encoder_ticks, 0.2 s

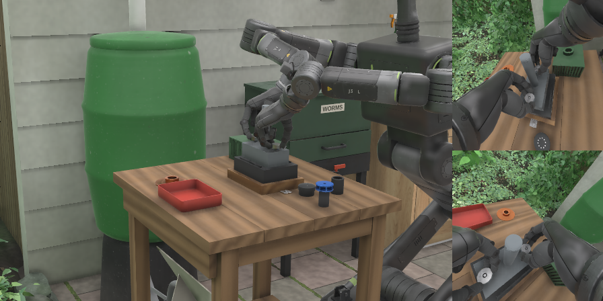R joints 115 18 -102 107 65 -98 148, 532 -50 119, 27 20 -94, 58 -81 0, 18, tips 16 30 124, 24 62 125, 6 63 125, -10 40 64, -21 39 57. L joints 103 36 -91 88 115 -56 -3, 532 47 120, -28 -19 -94, -58 81 1, 18, tips 15 -30 124, 24 -63 125, 6 -64 125, -10 -40 64, -21 -39 58. Torso joints 182. Base. Camera 1423 1341 519, -48 -84 -26, -87 50 1
3354,2257,884,3269,2790,930,3735,18,16,30,124,24,62,125,6,63,125,-10,40,64,-21,39,57,3224,2463,1012,3050,3351,1415,2019,18,15,-30,124,24,-63,125,6,-64,125,-10,-40,64,-21,-39,58,182,0,0,2048

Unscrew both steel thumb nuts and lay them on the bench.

3355,2340,883,3331,2729,1059,3562,3,16,39,121,23,59,124,6,59,123,-10,40,61,-20,39,55,3286,2503,931,3172,3177,1526,2357,3,17,-45,119,22,-55,122,6,-58,123,-10,-40,61,-20,-39,55,182,0,0,2048
